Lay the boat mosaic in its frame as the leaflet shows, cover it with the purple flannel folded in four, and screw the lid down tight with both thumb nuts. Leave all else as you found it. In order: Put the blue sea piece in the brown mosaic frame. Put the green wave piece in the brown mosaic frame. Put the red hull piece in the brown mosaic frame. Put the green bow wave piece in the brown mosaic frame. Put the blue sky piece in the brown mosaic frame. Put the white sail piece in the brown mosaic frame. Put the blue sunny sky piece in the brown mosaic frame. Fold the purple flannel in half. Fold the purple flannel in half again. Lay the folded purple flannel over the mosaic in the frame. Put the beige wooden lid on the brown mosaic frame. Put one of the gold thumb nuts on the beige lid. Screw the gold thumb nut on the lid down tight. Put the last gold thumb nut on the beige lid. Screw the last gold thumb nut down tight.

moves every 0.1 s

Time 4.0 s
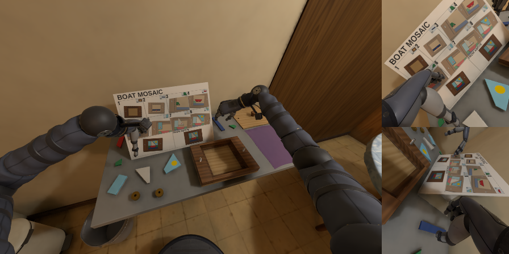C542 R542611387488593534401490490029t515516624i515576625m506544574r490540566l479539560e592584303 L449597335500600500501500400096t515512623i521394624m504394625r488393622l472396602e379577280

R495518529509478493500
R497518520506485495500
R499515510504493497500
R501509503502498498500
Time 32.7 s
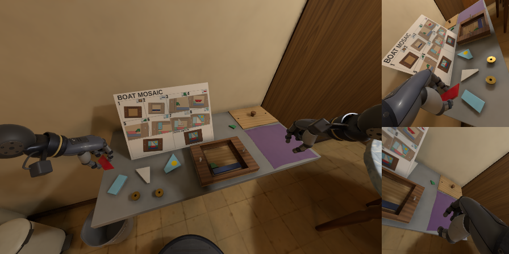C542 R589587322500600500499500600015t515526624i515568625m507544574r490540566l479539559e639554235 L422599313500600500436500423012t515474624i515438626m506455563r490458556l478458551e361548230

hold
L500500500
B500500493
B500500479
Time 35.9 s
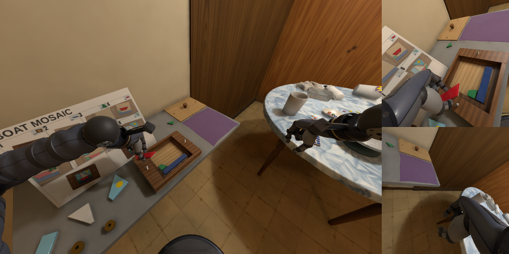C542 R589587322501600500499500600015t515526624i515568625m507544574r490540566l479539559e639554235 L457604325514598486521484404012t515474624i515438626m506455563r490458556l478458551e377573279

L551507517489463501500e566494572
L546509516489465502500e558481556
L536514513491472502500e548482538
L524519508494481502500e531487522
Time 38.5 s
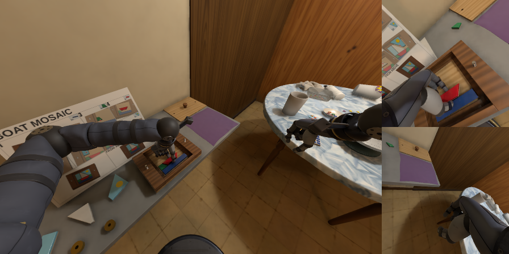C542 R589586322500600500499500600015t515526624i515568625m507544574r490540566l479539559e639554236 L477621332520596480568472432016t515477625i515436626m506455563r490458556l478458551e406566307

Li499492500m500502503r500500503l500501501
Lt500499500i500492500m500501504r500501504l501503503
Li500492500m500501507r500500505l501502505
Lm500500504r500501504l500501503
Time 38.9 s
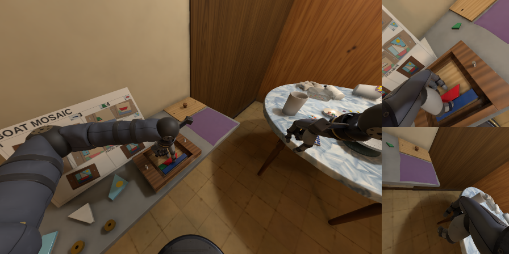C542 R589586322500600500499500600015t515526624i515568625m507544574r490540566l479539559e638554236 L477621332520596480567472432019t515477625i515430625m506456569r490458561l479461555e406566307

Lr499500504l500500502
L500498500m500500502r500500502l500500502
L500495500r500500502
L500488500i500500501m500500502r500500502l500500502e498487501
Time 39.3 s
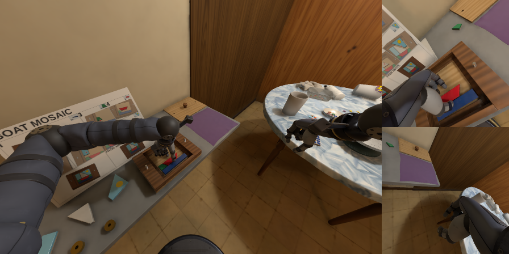C542 R589586322500600500499500600015t515526624i515568625m507544574r490540566l479539559e639554235 L477619332520596480568471432020t515477625i515426625m506456571r490459564l478461557e406566307

L500482500i500503500m500500502e498478502
L500482500m500500502r500501501l500500502e500481502
L500487500m500500502r500501501e500490501
L500493500m500500502l501500501
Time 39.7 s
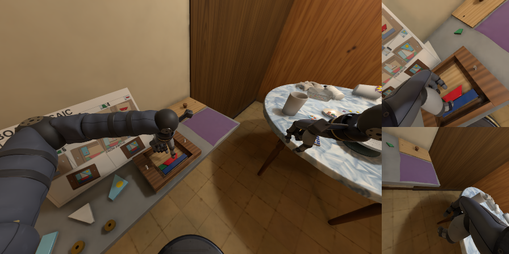C542 R589587322500600500499500600015t515526624i515568625m507544574r490540566l479539559e638554235 L477613332520596480568472432019t515477625i515429625m506457573r490459566l478461559e405559308

Li500501500
hold
hold
L500493501501504499500t500509500i500492500
L499487504502509498500
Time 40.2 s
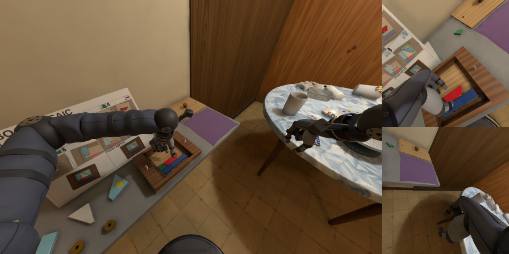C542 R589587322500600500499500600015t515526624i515568625m507544574r490540566l479539559e639554235 L477613332520596479567471431019t515477625i515429625m506457574r490460566l479461560e405558307

L498484515504514498500t500507500
L497484529506519499500
L496489544508521500500
L495496554509522500500e497496498
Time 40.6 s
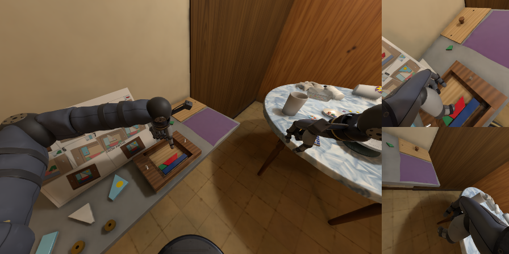C542 R589587322500600500499500600015t515526624i515568625m507544574r490540566l479539559e639554236 L476606345516597483544477413031t515485625i515421625m506457574r490460566l479461560e402555306

L495500558509523501500e500497500
L494500559509523502500
L494503559509522502500
L495507558508522503500
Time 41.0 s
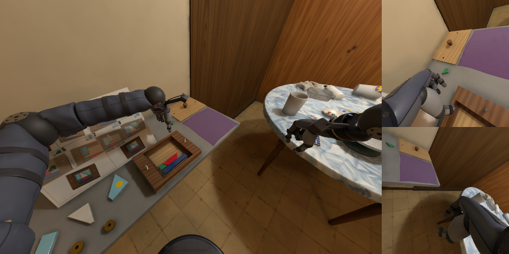C542 R589586322500600500499500600015t515526624i515568625m507544574r490540566l479539559e639554236 L473606371509599490512489401031t515485625i515421625m506457574r490460566l479461560e403555307

L495513557507522503500e516508508
L495518555507521503500e520511509
L496522546507518503500e521513509
L497524535505514502500
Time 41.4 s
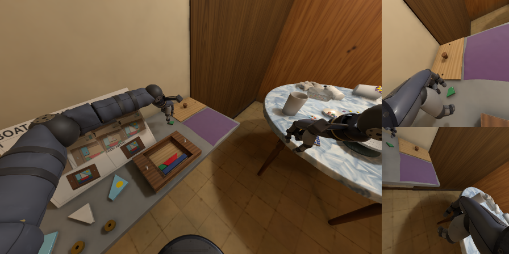C542 R589587322500600500499500600015t515526624i515568625m507544574r490540566l479539559e639554235 L470613394501600497481498402031t515485625i515421625m506457574r490460566l479461560e412559310

L498519521503508501500
L499514509
L500507502
L500503500501500500500
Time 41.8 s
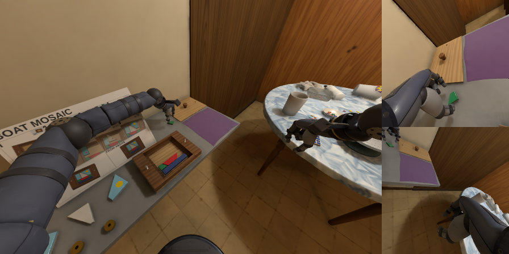C542 R589586322500600500499500600015t515526624i515568625m507544574r490540566l479539559e639554235 L470619400500600500474500403031t515485625i515421625m506457574r490460566l479461560e416563312

hold
hold
L500505499t500495500i500504500
L500510499t500494500i500505500
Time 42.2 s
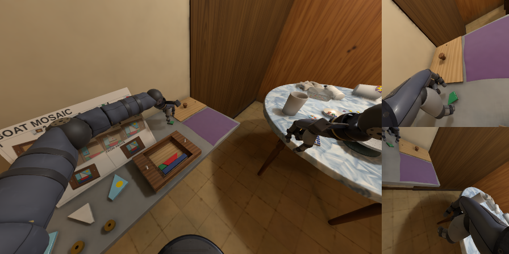C542 R589586322500600500499500600015t515526624i515568625m507544574r490540566l479539559e639554236 L470620400500600500474500404030t515484625i515422625m506457574r490460566l479461560e416564312

L500514500t500494500i500505500
L500515501t500495500i500505500
L500511500t500496500i500505500
Lt500496500i500505500
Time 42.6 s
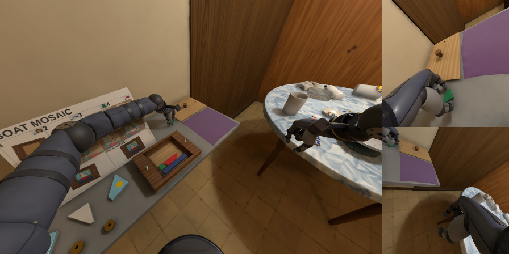C542 R589586322500600500499500600015t515526624i515568625m507544574r490540566l479539559e639554235 L470626400500600500474500404020t515477625i515429625m506457574r490460566l479461560e417567311

L500500500t500495500i500505500
Lt500495500i500505500
Lt500495500i500505500
Lt500495500i500505500
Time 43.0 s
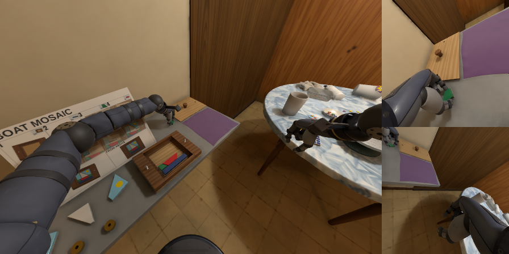C542 R589586322500600500499500600015t515526624i515568625m507544574r490540566l479539559e639554236 L470626400500600500474500404013t515473625i515433626m506457574r490460566l479461560e417567312

Lt500498499i500502499
Lt500494498i500506498m500500499r500500499l500500499
Lt501490497i501510497m500500497r500500497l500500497
Lt501488497i502511497l501500497
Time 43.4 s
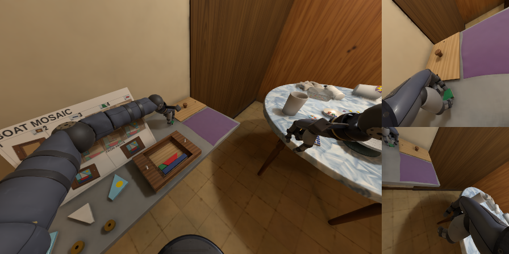C542 R589586322500600500499500600015t515526624i515568625m507544574r490540566l479539559e639554236 L470626400500600500474500404011t515472624i515435625m506457574r490460565l479461559e417567312

Li502511497m500500497r500500497
Lm500500497r500500497l501499498
L500499499m500500497l500500498
L500492499m500500497r500500497l500500498
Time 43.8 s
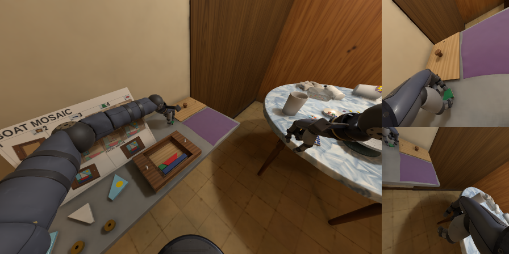C542 R589586322500600500499500600015t515526624i515568625m507544574r490540566l479539559e639554235 L470626400500600500474500404010t515471624i516435625m506456569r490460561l479460555e417567312

L500483500m500500497r500500497l500500498
L501471499
L501463495499498499500m500500497r500499497l500499498e494478501
L504466483498491498500e489479498
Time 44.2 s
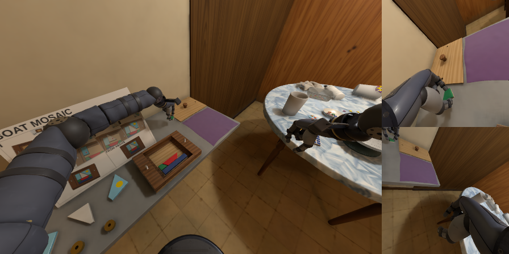C542 R589586322500600500499500600015t515526624i515568625m507544574r490540566l479539559e639554235 L470614399501600500475500403010t515471624i516435625m506456566r490460558l479460553e415560312

L508476469496484498500e486484495
L512487455494478497500m500499498r499499499l500499499e488488496
L514495446492472496500e489493495
L515498442491470496500e497496499
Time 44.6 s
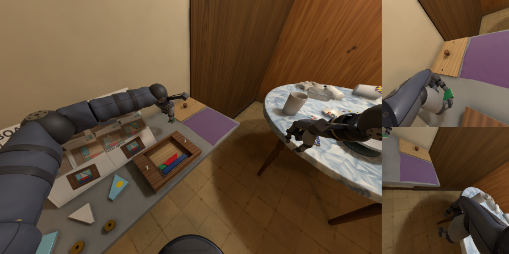C542 R589587322500600500499500600015t515526624i515568625m507544574r490540566l479539559e639554235 L475607381507600493507493400011t515471624i516435625m507455563r490458556l478459552e409556309

L516499441490470497500r500498499l500499499e504497502
L516499441489470498500e508496504
L516499442489471499500
L514504447489474500500
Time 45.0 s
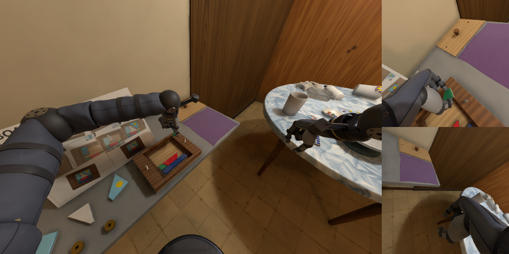C542 R589587322500600500499500600015t515526624i515568625m507544574r490540566l479539559e639554236 L482606355516598485549479415011t515471624i516435625m507455563r490457556l478458551e411554311

L512510456490478500500
L508519471493486501500
L504526486496493501500
L502523494498497500500
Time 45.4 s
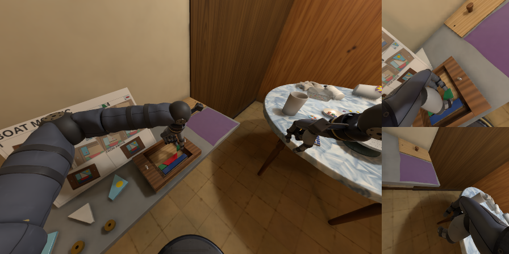C542 R589587322500600500499500600015t515526624i515568625m507544574r490540566l479539559e638554236 L486614341520596480566472431011t515471624i516435625m507455563r490457556l478458551e416560312

L501516498
L500508499499500500500
L500503500
hold
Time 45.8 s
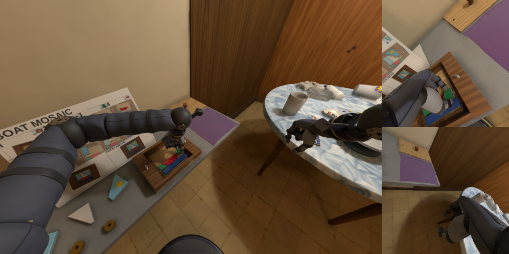C542 R589587322500600500499500600015t515526624i515568625m507544574r490540566l479539559e639554236 L486618341520596479567471432011t515471624i516435625m507455563r490457556l478458551e416562312

L500500500
hold
L500502500
L500505500
L500507500
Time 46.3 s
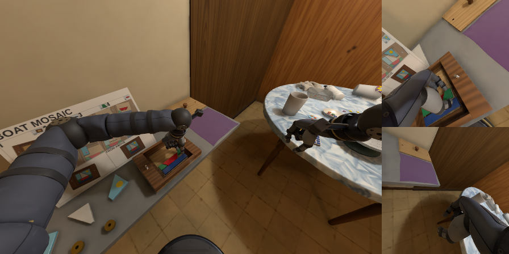C542 R589587322500600500499500600015t515526624i515568625m507544574r490540566l479539559e639554236 L486619341520596479567471432011t515471624i516435625m507455563r490457556l478458551e416563312

L500507500
L500504500
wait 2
Lt501494499i501506499
Lt500499500i500501500
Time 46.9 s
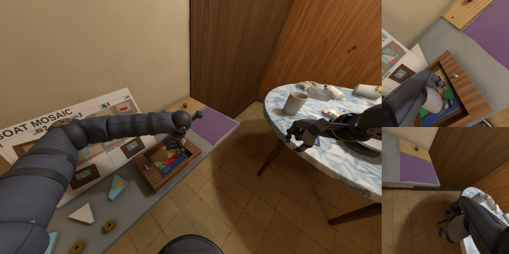C542 R589587322500600500499500600015t515526624i515568625m507544574r490540566l479539559e639554235 L487621341520596479567471432011t515471624i516435625m507455563r490457556l478458551e416564312

Lt500502500i500498500
Lt500503500i500497500
Lt500503500i500497500
hold
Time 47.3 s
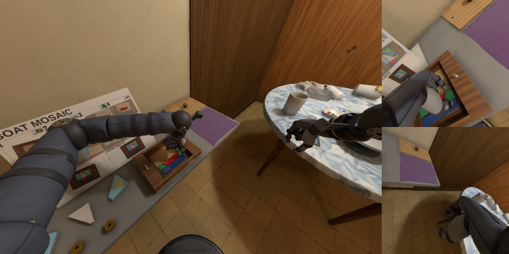C542 R589587322500600500499500600015t515526624i515568625m507544574r490540566l479539559e639554235 L487621341520596479567471432016t515475624i515432626m507455563r490457556l478458551e416564312

Lt500502500m500501503r500502502l501501502
hold
Lr500501502l500501501
Lr500500501l500500501
L500499500l500500501
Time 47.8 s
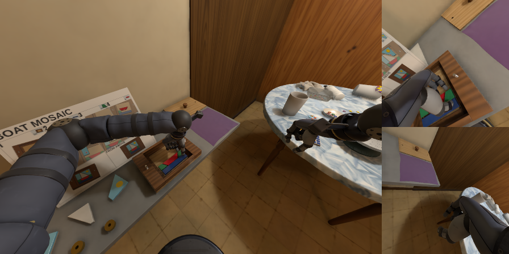C542 R589587322500600500499500600015t515526624i515568625m507544574r490540566l479539559e639554235 L487621341520596479567471432017t515476624i515431626m506456566r490458558l478459552e416564312

L500497500e498495500
L500491500m500500502r500500502l500500501
L500484500m500500505r500500503l501501504
L500482500i500499500m500500506r500500504l500501503
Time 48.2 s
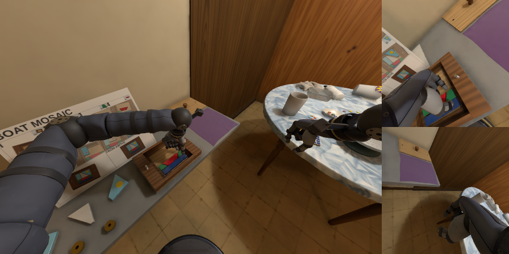C542 R589587322500600500499500600015t515526624i515568625m507544574r490540566l479539559e639554235 L487617341520596479567471432017t515476624i515431626m507456568r490458560l478459554e416561312

L499484500m500500502r500500503l500500503
L500490499m500500502l500500502
L500495500m500500502r500500502
L500499500r500500502
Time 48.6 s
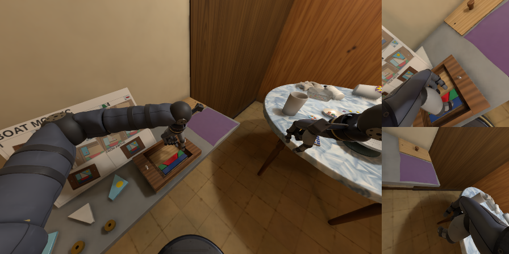C542 R589587322500600500499500600015t515526624i515568625m507544574r490540566l479539559e639554235 L487612341520596479567471432017t515476624i515430626m507457572r490458563l478460558e416559312

Lm500500502l501500501
Lr500501501
L499497500501502499500t500508500i499492500r500501501l500501501
L499491499502506499500t500515500i499485500l500501501
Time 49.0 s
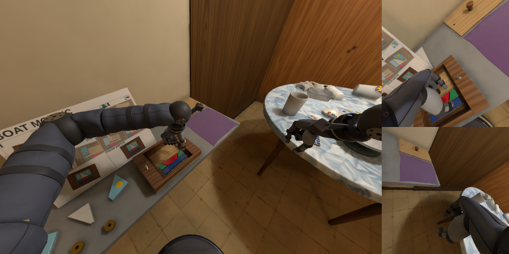C542 R589587322500600500499500600015t515526624i515568625m507544574r490540566l479539559e638554235 L486612341520596479565471430023t515480625i515426626m507457574r490459565l478460559e415559312

L494486494503514498500t500514500i500487500r500501501
L486483487505523496500
L476486479508531494500e448492474
L467493471509537494500
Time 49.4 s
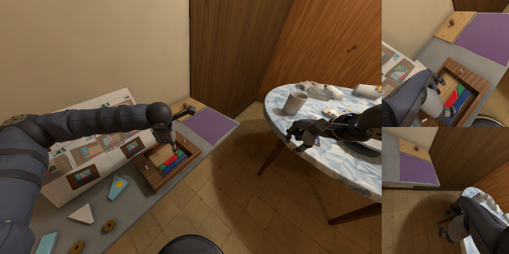C542 R589587322500600500499500600015t515526624i515568625m507544574r490540566l479539559e638554235 L478605334518596481531476408040t515491624i515416626m507457574r490460566l478461559e401556306

L462498466509539495500
L461500464509540495500
L462500465509540495500
L464500467508538496500
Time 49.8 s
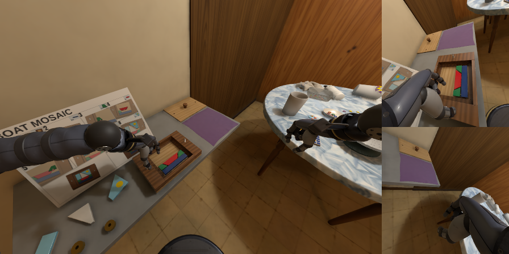C542 R589587322500600500499500600015t515526624i515568625m507544574r490540566l479539559e639554235 L462605319514598485471490405040t515491624i515416626m507457574r490460566l478461559e374557279

L466500470506535496500
L469500472505533497500
L470500474505531497500
L468501473505530497500
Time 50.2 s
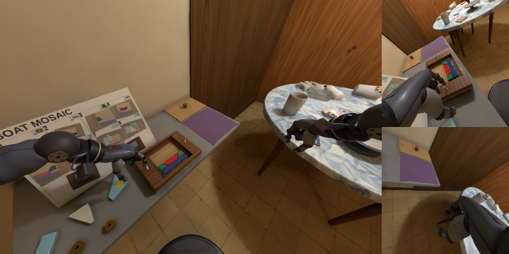C542 R589587322500600500499500600015t515526624i515568625m507544574r490540566l479539559e639554235 L448605306511599488429500429040t515491624i515416626m507457574r490460566l478461559e362556249

L464502470505529498500
L461503466505525499500
L459505464503518500500e502493442
L457507462502511502500
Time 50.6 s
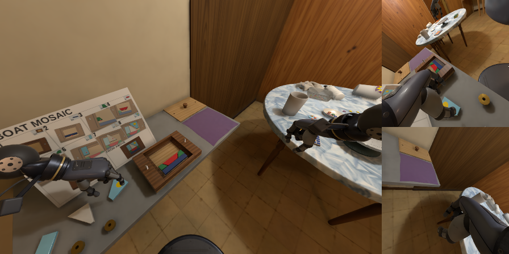C542 R589587322500600500499500600015t515526624i515568625m507544574r490540566l479539559e639554235 L433607293509599492411504454040t515491624i515416626m507457574r490460566l478461559e362552224

L456508461502507502500
L456508460502506502500
L456509461502506503500e522495446
L456509461502505503500e525499453
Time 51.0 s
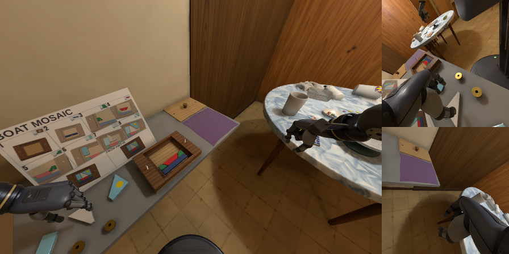C542 R589587322500600500499500600015t515526624i515568625m507544574r490540566l479539559e639554236 L411611274504600498407503464040t515491624i515416626m507457574r490460566l478461559e370549197

L456509461501505503500e525499459
L459510464501505503500
L466514471501504502500
L476515479500503501500
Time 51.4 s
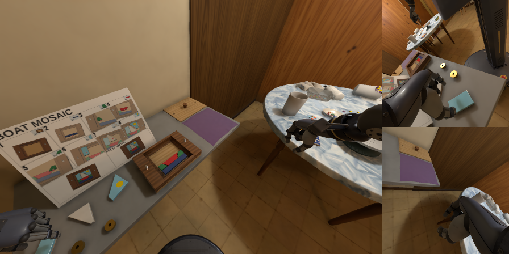C542 R589587322500600500499500600015t515526624i515568625m507544574r490540566l479539559e639554236 L396615261501600501405501470040t515491624i515416626m507457574r490460566l478461559e380549182

L487513489
L495510496499501501500
hold
hold
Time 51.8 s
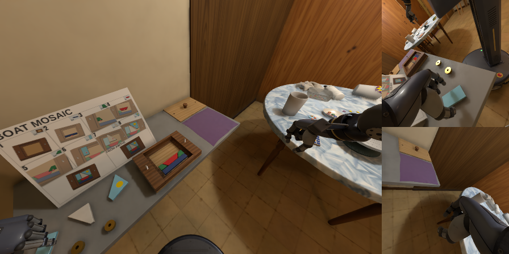C542 R589587322500600500499500600015t515526624i515568625m507544574r490540566l479539559e639554235 L393619258500600500404500471040t515491624i515416626m507457574r490460566l478461559e381549181

hold
L500505500t500495500i500504500
L500510500
L500514500t500495500i500504500
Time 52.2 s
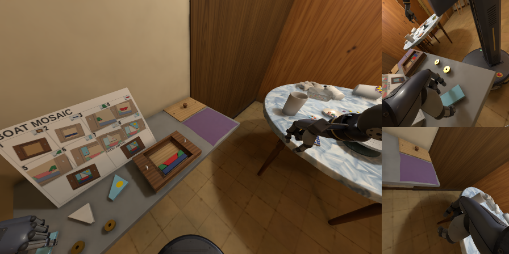C542 R589587322500600500499500600015t515526624i515568625m507544574r490540566l479539559e639554235 L393622258500600500404500471035t515487624i515419626m507457574r490460566l478461559e380549181

L500515501t500496500i500505500
L500510500t500497500i500505500
L499504500t500497500i500505500
Lt500496500i499506500
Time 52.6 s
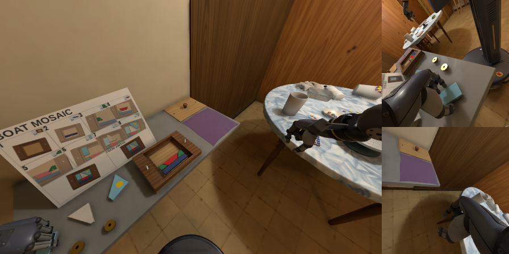C542 R589587322500600500499500600015t515526624i515568625m507544574r490540566l479539559e639554235 L393626258500600500404500471028t515484624i515425626m507457574r490460566l478461559e379550183

L500500500t500496500i499506500
Lt500496500i500506500
Lt500496500i500507500
Lt500495500i500507500
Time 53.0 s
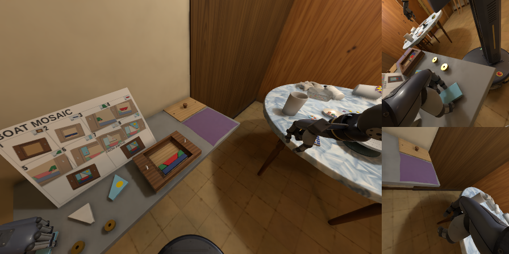C542 R589587322500600500499500600015t515526624i515568625m507544574r490540566l479539559e639554235 L393626258500600500404500471022t515480625i515430626m507457574r490460566l478461559e379550183

Lt500498499i500504499
Lt501493499i502508498m500500499r500500499l501500499
Lt501489498i502511497m500500497r500500497l501500497
Lt501487498i502512497
